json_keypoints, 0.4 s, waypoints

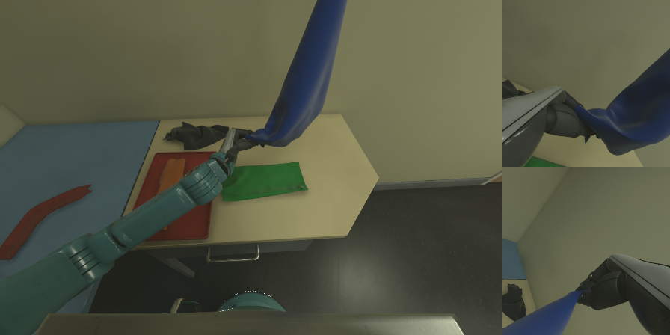R 586 -145 1362, 29 35 -89, 68 57 45, 0, tips 15 42 125, 23 49 125, 5 45 124. L 531 -27 1000, 40 -87 -28, -92 -40 -6, 0, tips 15 -44 125, 23 -51 126, 5 -49 127. Base. Head 0 52. Camera 143 0 1360, 62 0 -78, 0 -100 0
{"right": {"points": [550.6, -186.8, 1468.5, 579.0, -150.7, 1357.2, 592.7, -139.2, 1366.2], "thumb": [14.9, 42.1, 124.6], "index": [22.5, 49.5, 125.4], "middle": [4.7, 44.6, 124.2]}, "left": {"points": [483.2, 77.7, 1033.1, 521.7, -31.1, 998.9, 540.0, -23.2, 1000.2], "thumb": [15.2, -43.7, 125.3], "index": [22.8, -51.1, 125.9], "middle": [5.3, -49.3, 126.7]}, "base": [0.0, 0.0, 0.000], "head": [0.000, 0.900]}

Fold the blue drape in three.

{"right": {"points": [561.5, -236.0, 1437.9, 587.4, -198.4, 1326.5, 602.6, -188.2, 1335.3], "thumb": [18.3, 68.9, 112.0], "index": [18.5, 30.8, 116.8], "middle": [4.7, 38.2, 120.3]}, "left": {"points": [511.1, 111.3, 1081.5, 540.3, 9.4, 1024.4, 559.2, 15.5, 1026.7], "thumb": [18.5, -72.9, 111.8], "index": [18.7, -31.6, 116.8], "middle": [5.3, -37.1, 119.7]}, "base": [0.1, -0.1, 0.000], "head": [0.001, 0.899]}
